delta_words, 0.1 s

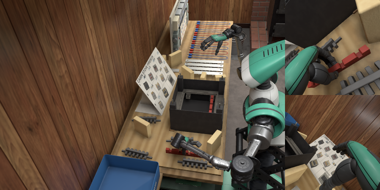R 332 1045 1672, -54 82 -20, -77 -57 -27, 96, tips 15 -12 123, 21 106 124, 4 106 125, -13 107 122, -28 104 102. L 93 1319 1076, -1 100 -3, -27 -3 -96, 13, tips 15 -35 125, 24 -63 126, 6 -63 126, -10 -40 66, -21 -39 59. Base. Camera 1360, -7 63 77, 99 11 0

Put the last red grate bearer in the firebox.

R right 0t500500500i500500500 L right 0 close 13t503477491i498515495m499514494r500500498l501499497 B500500500
